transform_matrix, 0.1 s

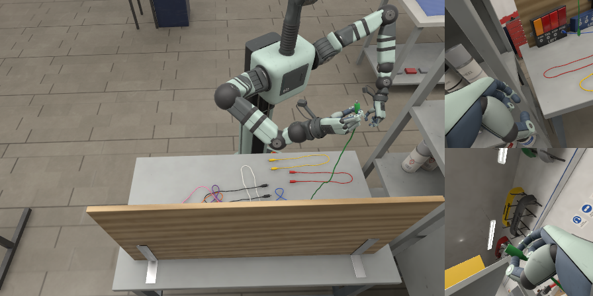R 554 -171 646, 21 87 44, 75 -43 50, 2, tips 14 29 90, 16 49 92, 5 38 53, -9 36 47. L 400 285 152, -10 -42 -90, -97 26 -1, 10, tips 14 -23 91, 14 -56 92, 5 -36 63, -8 -34 56. Base. Camera 840 -782 1247, -51 29 -81, 52 85 -3
right matrix: -0.623 0.753 0.213 0.554 -0.223 -0.432 0.874 -0.171 0.750 0.497 0.437 0.646; gripper: 0.002; thumb: 0.014 0.029 0.090; index: 0.016 0.049 0.092; middle: 0.005 0.038 0.053; ring: -0.009 0.036 0.047
left matrix: -0.238 -0.966 -0.098 0.400 -0.870 0.257 -0.420 0.285 0.431 -0.015 -0.902 0.152; gripper: 0.010; thumb: 0.014 -0.023 0.091; index: 0.014 -0.056 0.092; middle: 0.005 -0.036 0.063; ring: -0.008 -0.034 0.056
base: 0.000 0.000 0.000

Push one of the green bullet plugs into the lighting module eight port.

right matrix: -0.623 0.753 0.214 0.554 -0.223 -0.432 0.874 -0.171 0.750 0.497 0.437 0.646; gripper: 0.000; thumb: 0.016 0.038 0.086; index: 0.016 0.040 0.087
left matrix: -0.238 -0.966 -0.098 0.401 -0.870 0.257 -0.420 0.285 0.432 -0.015 -0.902 0.152; thumb: 0.015 -0.022 0.091
